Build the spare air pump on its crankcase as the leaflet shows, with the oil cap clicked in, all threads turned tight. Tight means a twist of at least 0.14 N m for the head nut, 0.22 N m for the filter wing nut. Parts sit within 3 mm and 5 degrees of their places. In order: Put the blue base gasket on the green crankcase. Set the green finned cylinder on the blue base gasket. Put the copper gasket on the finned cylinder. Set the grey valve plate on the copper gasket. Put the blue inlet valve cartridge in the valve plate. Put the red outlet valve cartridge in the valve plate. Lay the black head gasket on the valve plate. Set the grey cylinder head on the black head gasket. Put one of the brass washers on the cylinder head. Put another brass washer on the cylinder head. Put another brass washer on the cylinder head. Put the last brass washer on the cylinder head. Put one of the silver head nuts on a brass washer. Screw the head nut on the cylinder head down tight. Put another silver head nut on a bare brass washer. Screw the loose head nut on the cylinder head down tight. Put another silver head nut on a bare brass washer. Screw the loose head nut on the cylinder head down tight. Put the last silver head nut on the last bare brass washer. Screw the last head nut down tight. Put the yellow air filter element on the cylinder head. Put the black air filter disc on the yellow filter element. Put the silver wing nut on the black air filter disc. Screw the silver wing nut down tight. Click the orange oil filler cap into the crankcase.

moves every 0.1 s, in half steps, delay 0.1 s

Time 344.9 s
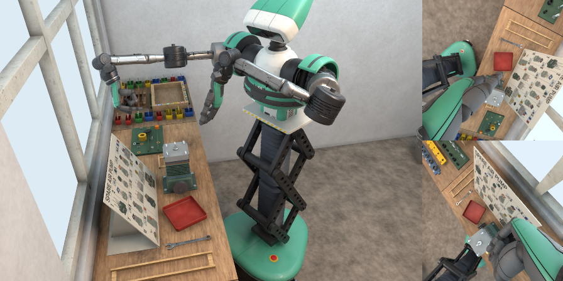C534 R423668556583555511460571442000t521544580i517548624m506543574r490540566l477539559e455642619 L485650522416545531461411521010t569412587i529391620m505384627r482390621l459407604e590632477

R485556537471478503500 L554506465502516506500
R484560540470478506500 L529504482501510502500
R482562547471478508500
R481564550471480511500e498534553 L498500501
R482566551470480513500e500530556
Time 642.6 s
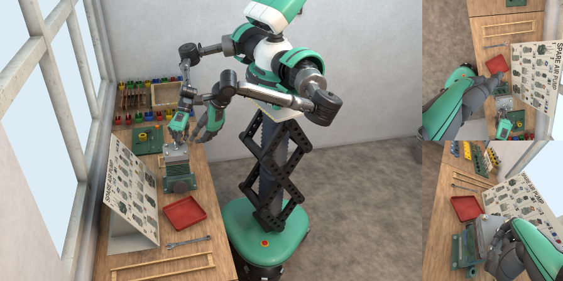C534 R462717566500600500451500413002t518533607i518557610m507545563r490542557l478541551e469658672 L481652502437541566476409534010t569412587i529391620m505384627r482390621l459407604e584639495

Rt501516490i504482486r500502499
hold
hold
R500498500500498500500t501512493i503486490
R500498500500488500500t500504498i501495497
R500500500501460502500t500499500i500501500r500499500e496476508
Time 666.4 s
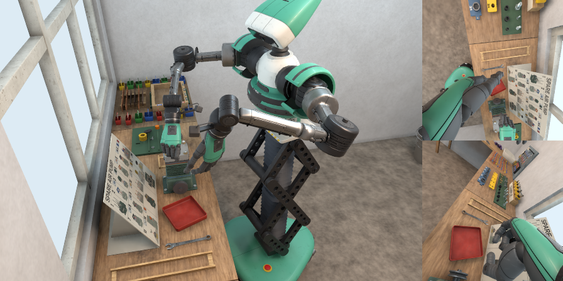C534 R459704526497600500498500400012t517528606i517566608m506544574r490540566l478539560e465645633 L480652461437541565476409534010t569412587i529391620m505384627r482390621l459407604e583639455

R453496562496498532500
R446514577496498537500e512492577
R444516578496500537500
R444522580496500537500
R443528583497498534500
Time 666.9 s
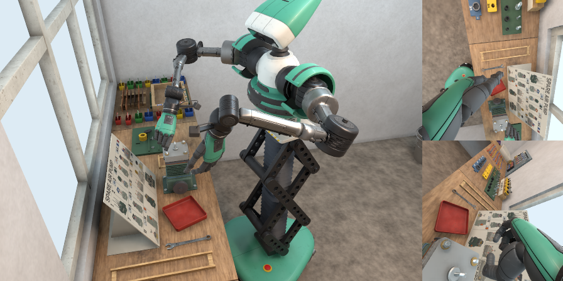C534 R446705543469595496499496400013t517527606i517567608m506544574r490540566l478539560e468644648 L480652462437541565476409534010t569412587i529391620m505384627r482390621l459407604e583640455

R447534588497498524500
R449538591500498514500
R455544592502496503500e532500556
R459550595503496493500e530492550
R463552594502496486500
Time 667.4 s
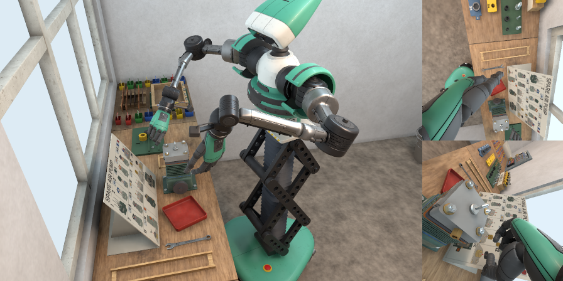C534 R432715567456590494503495400013t517527606i517567608m506544574r490540566l478539560e476647668 L480652462437541565476409534010t569412587i529391620m505384627r482390621l459407604e583639455

R467558593503496481500
R468556591504496478500
R469558592504496475500
R469556592504494475500
R471556591504494478500
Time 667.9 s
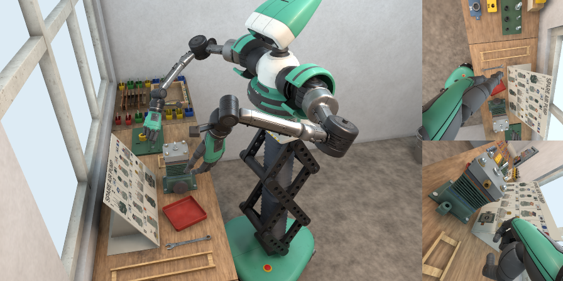C534 R424731592474597496505497400013t517527606i517567608m506544574r490540566l478539560e482650675 L480652462437541565476409534010t569412587i529391620m505384627r482390621l459407604e583640455

R471556591504494478500
R471558591506496477500e487524478
R470558589506496477500e480528465
R471558584504496478500e478536454
R481556557502498486500e480538458
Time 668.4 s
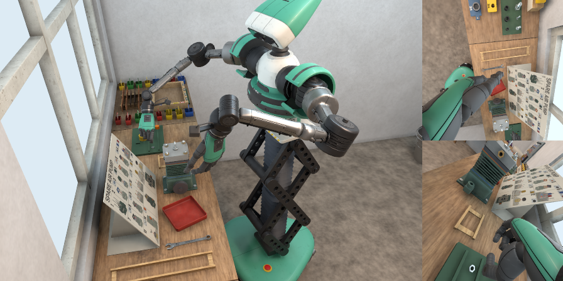C534 R416748619498600499510499400013t517527606i517567608m506544574r490540566l478539560e479659669 L480652462437541565476409534010t569412587i529391620m505384627r482390621l459407604e583639455

R492550527501500494500
R497530509502500499500
hold
hold
hold
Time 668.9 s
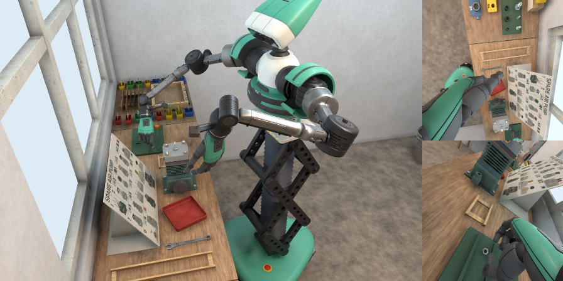C534 R415755622500600499510499401013t517527606i517567608m506544574r490540566l478539560e478664664 L480652462437541565476409534010t569412587i529391620m505384627r482390621l459407604e583639455

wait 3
R499500498
hold
hold
R500498500
hold
R500508500
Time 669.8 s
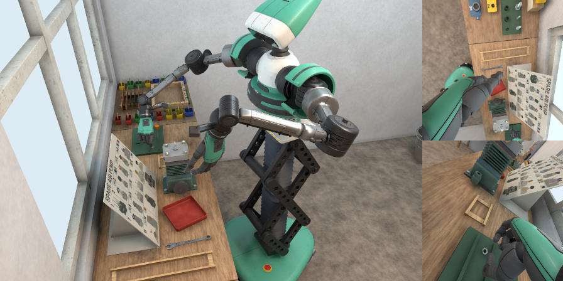C534 R415755622500600500510500400013t517527606i517567608m506544574r490540566l478539560e477664664 L480652462437541565476409534010t569412587i529391620m505384627r482390621l459407604e583639455

R501522502
R502532499
R502530499
R502526499
R501518502
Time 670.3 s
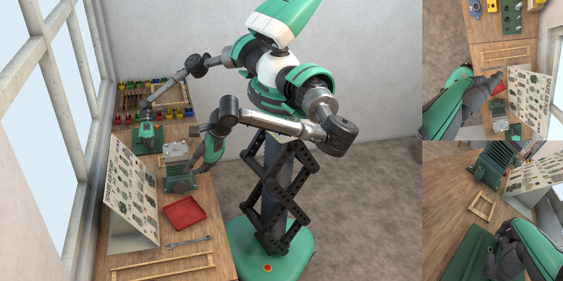C534 R415762622500600500510500400013t517527606i517567608m506544574r490540566l478539560e477669660 L480652462437541565476409534010t569412587i529391620m505384627r482390621l459407604e583639455

R500512500
hold
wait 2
Rt500502500i500498500
Rt500505500i500496500
hold
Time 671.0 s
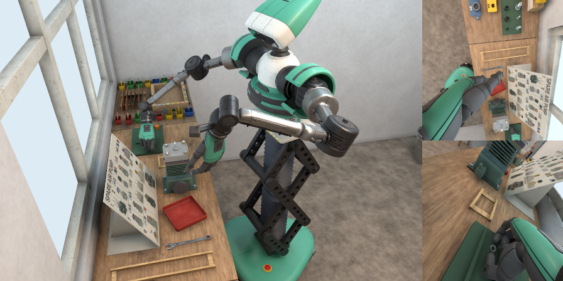C534 R415763622500600500510500401012t517528606i517566607m506544574r490540566l478539560e477670659 L480652462437541565476409534010t569412587i529391620m505384627r482390621l459407604e583639455

Ri500496500
Ri500496501
Ri500496501
Rt500502500i500496500
Rt500503500i501495500
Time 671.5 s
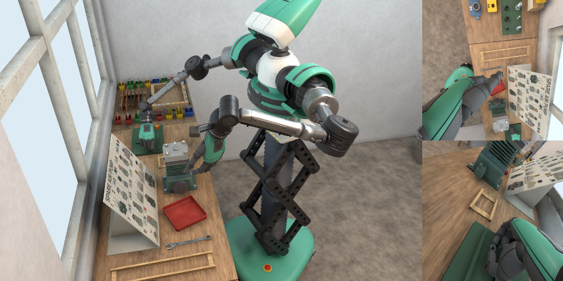C534 R415763622500600500510500401004t517533606i518560608m506544574r490540566l478539560e477670659 L480652462437541565476409534010t569412587i529391620m505384627r482390621l459407604e583639455

Rt500504500i501495500
Rt500500499i500499499
Rt500503498i500497498m500500497r500500497l501500497
hold
Rt501504499m500500497r500500497
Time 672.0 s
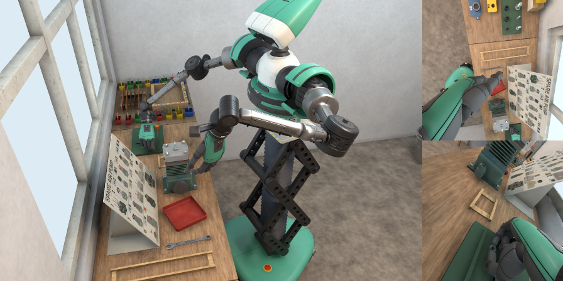C534 R415763622500600500510500401002t517534606i518558607m507544572r490540565l479539558e477670659 L480652462437541565476409534010t569412587i529391620m505384627r482390621l459407604e583639455

Rm500500497r500500497l501500498
Ri501496499m500500497l501500498
R500496500m500500497r500500497l500500498
R500492500m500500497r500500497l500500498
R500484500
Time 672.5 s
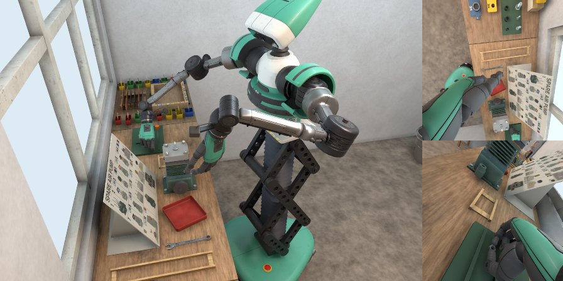C534 R415762622500600500510500401002t518534606i519558608m507544568r490540561l479539555e477670659 L480652462437541565476409534010t569412587i529391620m505384627r482390621l459407604e583639455

R500476500t500504498i500496498m500501498r500501498l500501498
R500468500
R498466501
R500476500m500500499r500502499l500501499
hold
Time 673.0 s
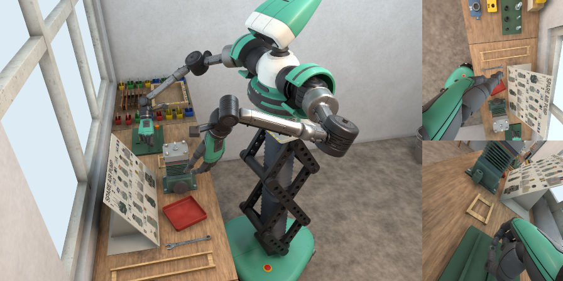C534 R415755622500600500510500400002t518534606i518558608m507545565r490541558l478540552e478665664 L480652462437541565476409534010t569412587i529391620m505384627r482390621l459407604e583639455

hold
hold
R500472500
R499442498
R499414498500498500500
R502398499
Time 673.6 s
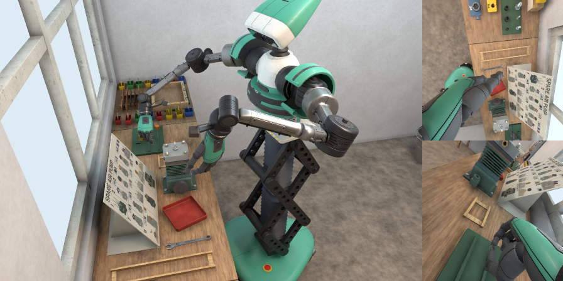C534 R415749622500600500510500400002t518534606i518558608m507545564r490542557l478541552e479662667 L480652462437541565476409534010t569412587i529391620m505384627r482390621l459407604e583639455

R502390499500498500500
R502390496502498499500
R503390493502496499500
R503394491500494500500e504464512
R511410473499484498500
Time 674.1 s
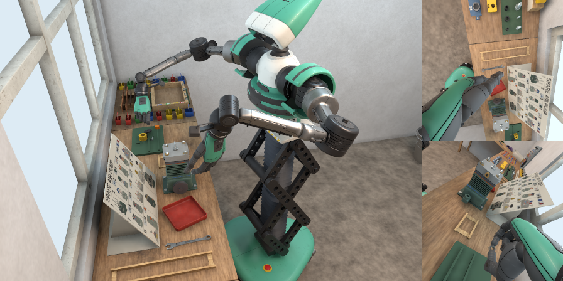C534 R416721621500600500512500401002t518534606i518558608m507545564r490542557l478541552e483651676 L480652462437541565476409534010t569412587i529391620m505384627r482390621l459407604e583639455

R518432453499472498500
R525462438502466499500
R526484433500464500500
R526496433499462498500
R528502435499462498500
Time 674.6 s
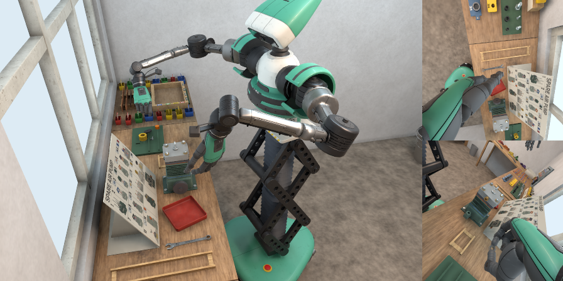C534 R421706607500600500539500408002t518534606i518558608m507545564r490542557l478541552e477647669 L480652462437541565476409534010t569412587i529391620m505384627r482390621l459407604e583639455

R528500435500462500500e472498453
R528500435500462500500e472496449
R528498435500462500500e475500447
R528500432500462500500e478502444
R528500432500464500500
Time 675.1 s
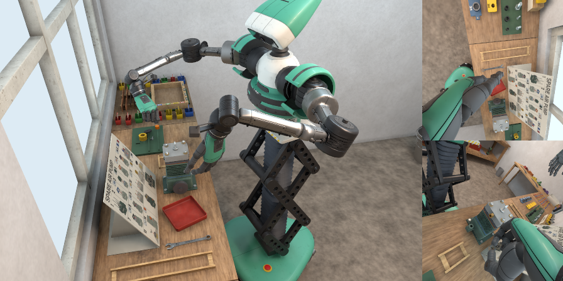C534 R429706589500600500569500428002t518534606i518558608m507545564r490542557l478541552e470647655 L480652462437541565476409534010t569412587i529391620m505384627r482390621l459407604e583639455

R528502435500464500500
R528498435500462500500
R528500435500462500500
R529502433500462500500e490498429
R529502433500462500500e492498422
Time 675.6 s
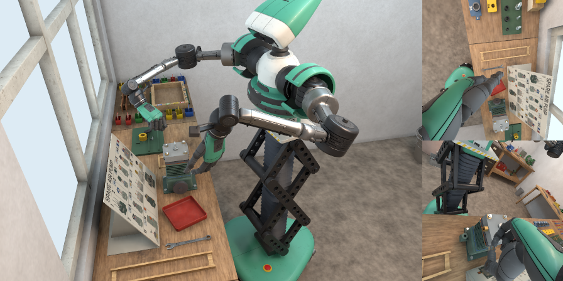C534 R436706571500600500590500456002t518534606i518558608m507545564r490542557l478541552e466648637 L480652462437541565476409534010t569412587i529391620m505384627r482390621l459407604e583639455

R528506435500462500500e497504419
R528512435500464500500e503506417
R528524435500464500500e509512411
R529526436500464500500e514512412
R526526446500468500500
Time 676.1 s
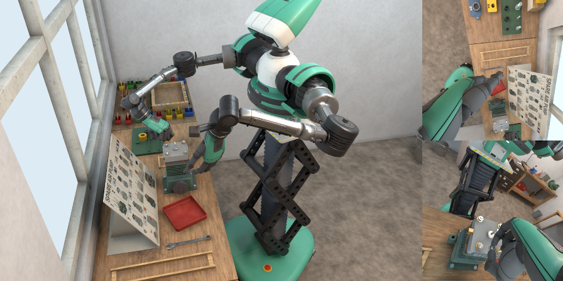C534 R442709555500600500599500486002t518534606i518558608m507545564r490542557l478541552e466650619 L480652462437541565476409534010t569412587i529391620m505384627r482390621l459407604e583639455

R518520456500474500500
R510510476500486500500
R504504492
R501500502498500501500
hold
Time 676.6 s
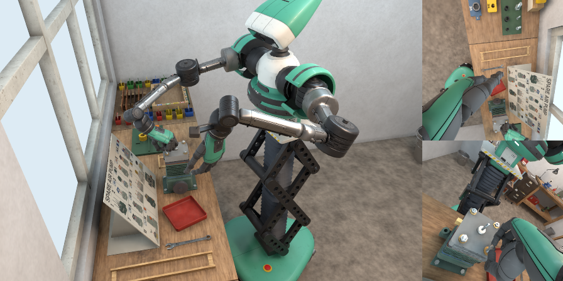C534 R447713545500600501600500505002t518534606i518558608m507545564r490542557l478541552e470652605 L480652461437541565476409534010t569412587i529391620m505384627r482390621l459407604e583640455

hold
R498504497
R497508495
R498510497
R500508500
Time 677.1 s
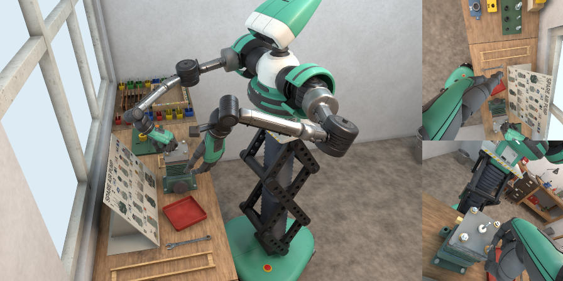C534 R446714545500600500600500505002t518534606i518558608m507545564r490542557l478541552e471653604 L480652461437541565476409534010t569412587i529391620m505384627r482390621l459407604e583640455

R501510502
R500512500
hold
hold
hold
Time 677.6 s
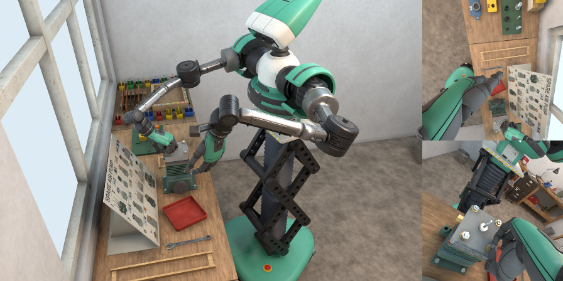C534 R446716545500600500600500505001t518535605i518557607m507544564r490542557l478541552e471654603 L480652462437541565476409534010t569412587i529391620m505384627r482390621l459407604e583640455

R498502501500524500500t500503500l501500501
R498500504500548500500m500500501r500500501
R498500504500558500500m500500502r500500502l501499502e480498570
R497500502500560500500i501496498m500499503
R496500501499560498500t501503499
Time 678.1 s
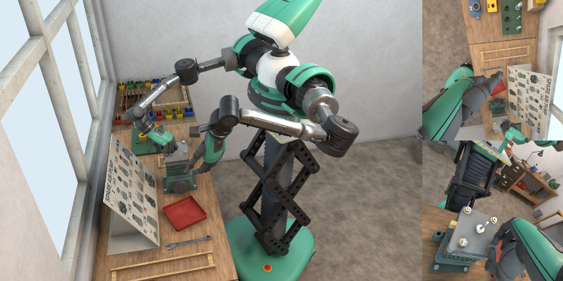C534 R446716545500600500596501472001t517535606i518557607m507544566r490542559l479540553e467654616 L480652462437541565476409534010t569412587i529391620m505384627r482390621l459407604e583640455

R496500501499560498500t501504498i501495498m500500501
R496500501500560500500e494494565
R496500501500556500500
R498500501499536498500t501506497i501494497m500500498r500500499l500501499
hold
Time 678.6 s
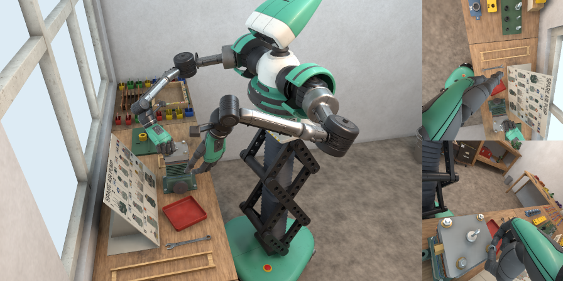C534 R446716545500600501572501431001t518534606i519557607m507544567r490542560l479540554e466653629 L480652462437541565476409534010t569412587i529391620m505384627r482390621l459407604e583639455

R497502500498504501500t501507497i501493497m500501497r499501498l500501498
hold
R498500501500500500500
Rt500508496m500500499r500500498
hold
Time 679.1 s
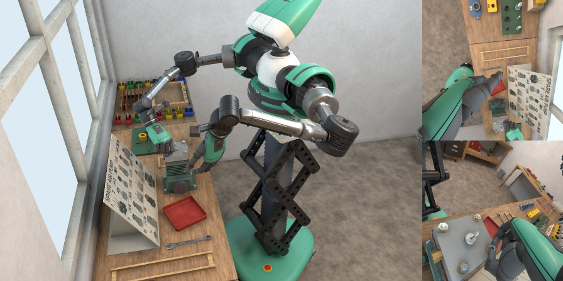C534 R446716545500600500568500426001t518534607i519557607m507545564r490543558l478541552e466653632 L480652462437541565476409534010t569412587i529391620m505384627r482390621l459407604e583639455

R498502501500504500500t501509495i502492496m500500499l500501499
R498502501500524500500r500501499
R497502502500546500500e502488545
R497502502500558500500t501510495
R497502502500560500500
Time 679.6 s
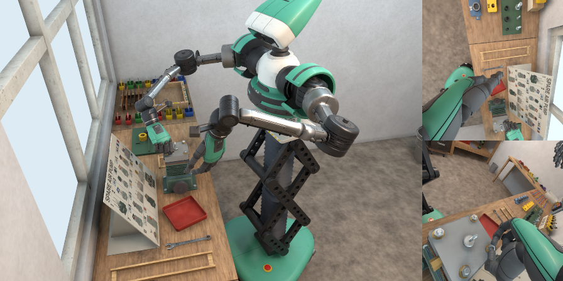C534 R446716545500600500555500416001t518534606i520557607m507545563r490543556l478542551e466652636 L480652461437541565476409534010t569412587i529391620m505384627r482390621l459407604e583639455

R497502502500560500500
R497502502500560500500e504468531
R497502502500560500500
R497502500500560500500
R497502500498560501500
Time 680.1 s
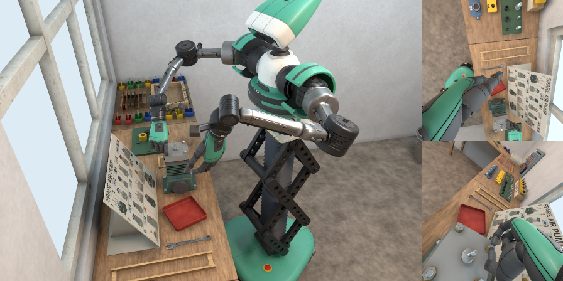C534 R445716546500600501503501400001t518534607i520557607m507545563r490543556l478542551e467645646 L480652462437541565476409534010t569412587i529391620m505384627r482390621l459407604e583639455

R496502501498558501500
R497502500500558500500
R497502500500556500500e499488491
R497502500500536500500
R496502498500514500500
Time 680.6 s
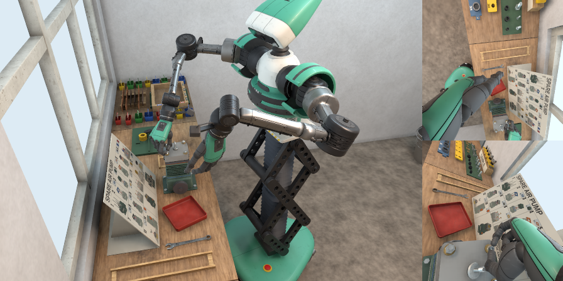C534 R445716547500600500449500414002t517534607i520556607m507545563r490543556l478542551e468638647 L480652462437541565476409534010t569412587i529391620m505384627r482390621l459407604e583639455

hold
Rt502511494i500494498
hold
R496498498
R496496498
